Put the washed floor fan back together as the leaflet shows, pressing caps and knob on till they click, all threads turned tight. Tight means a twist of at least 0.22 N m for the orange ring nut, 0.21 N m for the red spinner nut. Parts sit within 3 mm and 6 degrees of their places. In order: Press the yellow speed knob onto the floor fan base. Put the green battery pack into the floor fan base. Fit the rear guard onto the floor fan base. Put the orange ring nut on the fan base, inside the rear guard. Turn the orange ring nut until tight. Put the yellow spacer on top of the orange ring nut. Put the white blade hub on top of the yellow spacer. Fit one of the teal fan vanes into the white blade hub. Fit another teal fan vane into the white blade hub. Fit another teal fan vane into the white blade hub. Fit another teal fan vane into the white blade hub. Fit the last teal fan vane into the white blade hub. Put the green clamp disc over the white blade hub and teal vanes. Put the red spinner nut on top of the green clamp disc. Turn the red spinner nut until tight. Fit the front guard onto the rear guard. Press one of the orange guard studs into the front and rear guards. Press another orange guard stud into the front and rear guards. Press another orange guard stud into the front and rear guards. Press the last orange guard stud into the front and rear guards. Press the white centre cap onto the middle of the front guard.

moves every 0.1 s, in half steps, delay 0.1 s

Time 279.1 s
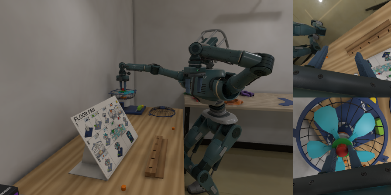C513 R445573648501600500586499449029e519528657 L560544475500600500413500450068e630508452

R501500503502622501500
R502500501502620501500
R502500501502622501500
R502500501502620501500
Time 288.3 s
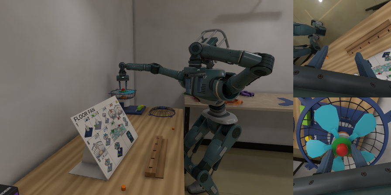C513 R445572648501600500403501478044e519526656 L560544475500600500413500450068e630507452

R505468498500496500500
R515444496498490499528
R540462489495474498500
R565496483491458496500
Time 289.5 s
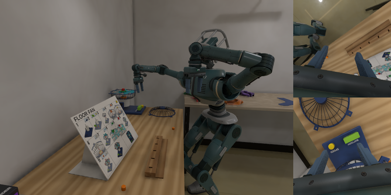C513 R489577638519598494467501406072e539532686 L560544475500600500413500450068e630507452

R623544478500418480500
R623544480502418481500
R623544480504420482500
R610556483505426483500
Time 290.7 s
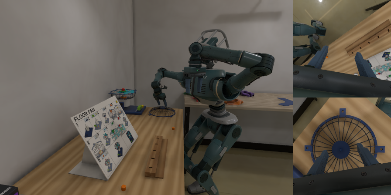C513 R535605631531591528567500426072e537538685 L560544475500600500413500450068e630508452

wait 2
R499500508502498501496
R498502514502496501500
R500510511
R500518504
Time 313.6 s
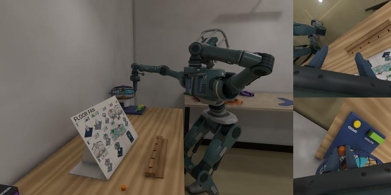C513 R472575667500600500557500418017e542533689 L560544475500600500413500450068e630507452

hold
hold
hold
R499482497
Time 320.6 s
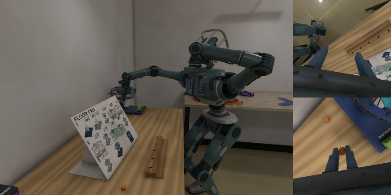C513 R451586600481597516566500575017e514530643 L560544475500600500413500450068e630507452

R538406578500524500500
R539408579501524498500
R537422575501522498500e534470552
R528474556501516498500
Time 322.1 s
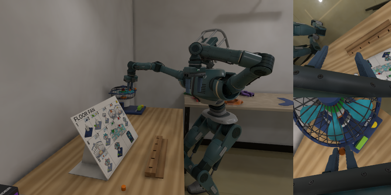C513 R463569623486597520582500558017e524522664 L560544475500600500413500450068e630507452

R504510495499500502500
R503510497
R501510498
R501510498
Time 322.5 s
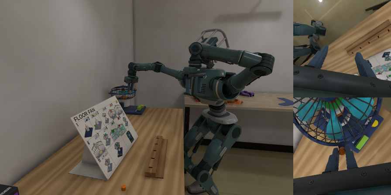C513 R463571622485597520582501558017e524523665 L560544475500600500413500450068e630507452

R501510498
R500512500
R500512500
R500508500
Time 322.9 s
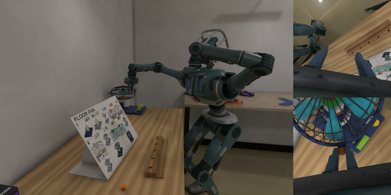C513 R463573622485597520582501558017e524524665 L560544475500600500413500450068e630507452

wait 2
R500504500
R500510500
R500514500
R500518500
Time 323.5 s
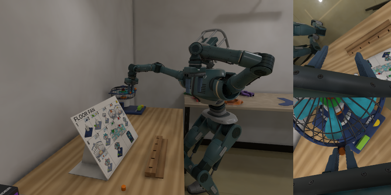C513 R464574622484597520582501558017e524524665 L560544475500600500413500450068e630507452

R500524500
R500528500
R499532502
R500536500
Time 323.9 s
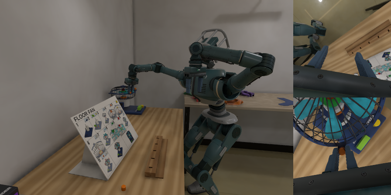C513 R464574622483596520582502558017e524524665 L561544475500600500413500450068e630507452

R500538500
R499540502
R499542502
R499548502
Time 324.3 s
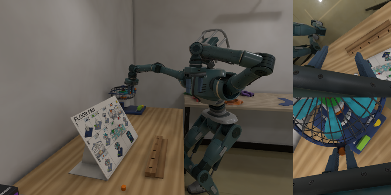C513 R464575622483596520582502558017e524525665 L561544475499600500413500450068e630507452

R496506500500500500500
R497506501499500497500
hold
hold
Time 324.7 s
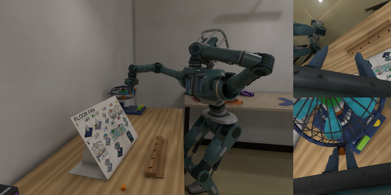C513 R464575622484597521582501558017e524525665 L560545475500600500413500450068e630508452

hold
hold
R500502500499500497500
R500500500
R500498500
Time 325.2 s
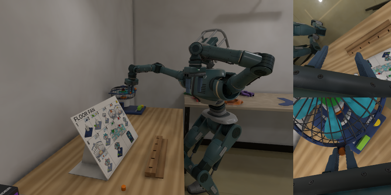C513 R464575622485597520582501558017e524525665 L560544475500600500413500450068e630507452

hold
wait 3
R499498502500500500515
hold
hold
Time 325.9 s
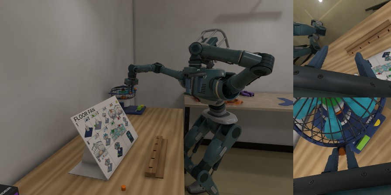C513 R463575622485597520582501558024e524525665 L560544475500600500413500450068e630507452

hold
R500486496500498500500
R500458489500496500500
R499446462502488501508
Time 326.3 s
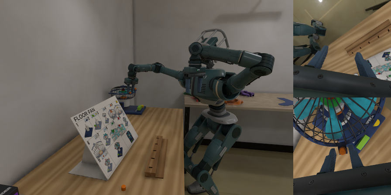C513 R463572622485597520581501558032e524525665 L560544475500600500413500450068e630507452

R499458423504476502500
R499478394505468504500
R500492382505462504500
R498496381505462504500e480484421
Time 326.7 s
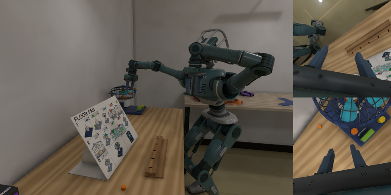C513 R463564604479596519569501572040e520520656 L560544475500600500413500450068e630507452

R499498379504462506500e484484418
R498496381504462506500
R498496381502462505500
R498498381501462507500 L500502500
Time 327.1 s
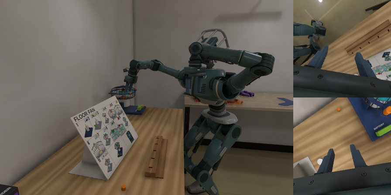C513 R463564578471594515545500589040e516517637 L560544475500600500413500450068e630507452

R500498377501460507500
R499496379501462507500
R500496377501462507500
R499496379501462507500
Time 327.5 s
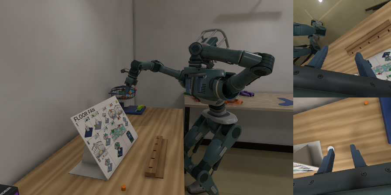C513 R463563552463593507518500598040e516518618 L560545475500600500413500450068e630507452

R500496382499462508500
R500496402499468506500
R500498426499476506500
R500498456498486504500
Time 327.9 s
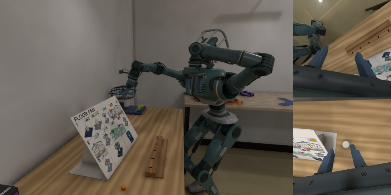C513 R463562529459591497493500600040e520521598 L560545475500600500413500450068e630507452

R499498482
hold
hold
hold
B502503502
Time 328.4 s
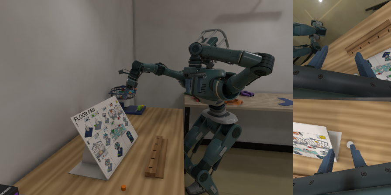C513 R463562525458591495488500599040e522522593 L560545475500600500413500450068e630507452

B506510506
R499502497 B510517511
B513523514
B516528517
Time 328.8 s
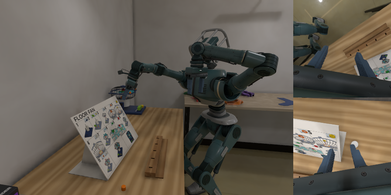C513 R463562516458591494486501599040e521522587 L562544468500600500414500448068e631507448

B518531520
B520534522
B520535522
B520534521
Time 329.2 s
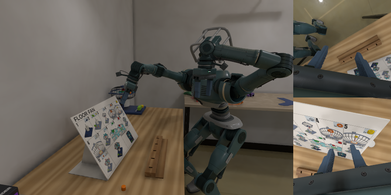C513 R465562490459591491480500598040e519522566 L566545449500600500418500443068e637507434

B518532520
B516529518
B514524516
B511518512
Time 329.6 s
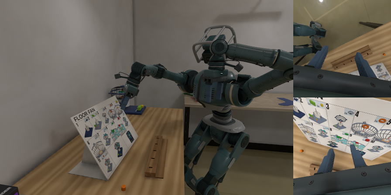C513 R468562466459591489475500597040e517522544 L571545431500600500421500439068e643507419

B507511507
B503505503
B504504503
B509509507
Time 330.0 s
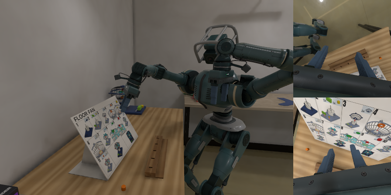C513 R469562458460591488473500596040e517522535 L573545425500600500422500437068e646507413

B517517513
R500502496 B523525519
B528530522
B531533524
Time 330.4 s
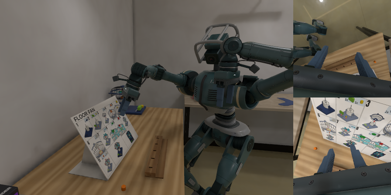C513 R470562441460591486469501595040e515522523 L576544412500600500425500434068e648507405

B532533525
B531533525
B529530523
B525526519
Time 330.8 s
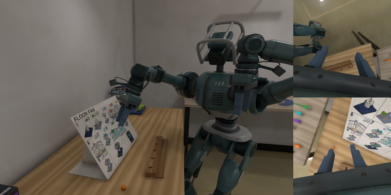C513 R473562411461591484462500592040e512522496 L580545390500600500430500428068e653507389

B519520515
B512513510
B505505505
hold
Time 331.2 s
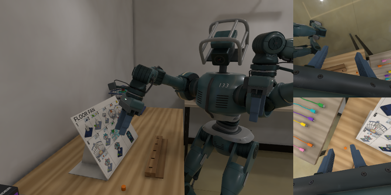C513 R476562394462591482458500591040e511522478 L584545378500600500433500426068e658507378

hold
hold
hold
hold
hold
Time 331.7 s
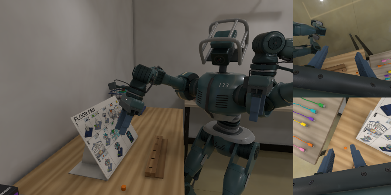C513 R476562395462591482458500591040e511522478 L584545379500600500433500426068e658507379

R501530498500494500500
R501564498500488500500
R501594498500482500500
R502612496500478500500
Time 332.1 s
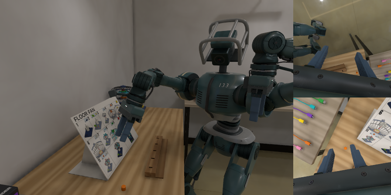C513 R476571395463591480453500588040e508525480 L584545379500600500433500426068e658507378

R504622495500476500500
R503624497500476500500
R503622497500476500500
R503614497500478500500
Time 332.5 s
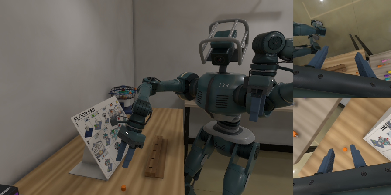C513 R476597394467591474438500578040e503537483 L584545379500600500433500426068e658507378

R503592499500486500500
R501566498500494500500
R501534498
R500510500
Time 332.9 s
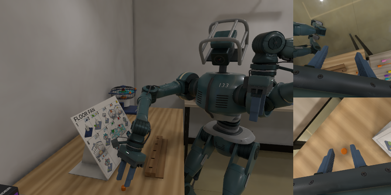C513 R477615393470591471431500572040e503548482 L584545379500600500433500426068e658507378

hold
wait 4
R500502500500500500492
R497506501
R497510501
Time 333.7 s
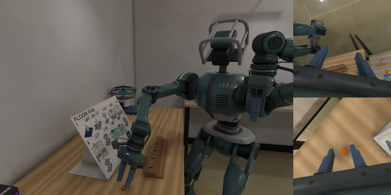C513 R477616393469591471431500573037e503549482 L584545379500600500433500426068e658507378

R497510501
R499510502
R499510502
R499510502
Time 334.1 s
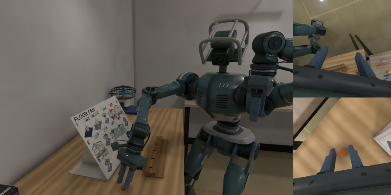C513 R476618394469591471431500573032e503550482 L584545379500600500433500426068e658507378

R500512500
R500512500
R500512500
R500510500
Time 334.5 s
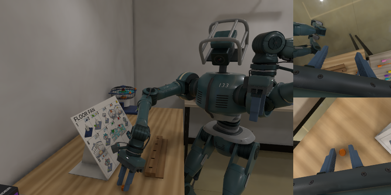C513 R476620394469591471431500573032e503551482 L584545379500600500433500426068e658507378

R500510500
R500510500
R500500500
hold
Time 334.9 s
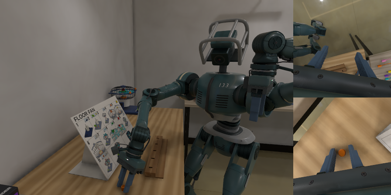C513 R476622394469591471431500573032e504552482 L584544379500600500433500426068e658507378

hold
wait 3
R501496498
R501494498500498500468
hold
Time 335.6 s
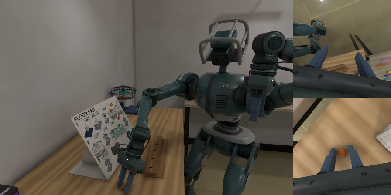C513 R476621394469591471431500572032e504552482 L584545379500600500433500426068e658507378

R500498500
hold
hold
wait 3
R499468508500504500500
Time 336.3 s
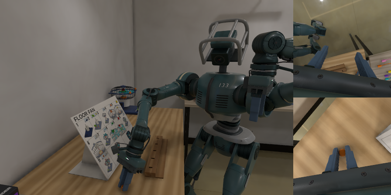C513 R476621394470591471431500572017e504552482 L584545379500600500433500426068e658507378

R497436523500510500500
R493422556500524500500
R490428587500538500500
R485430603501546498500
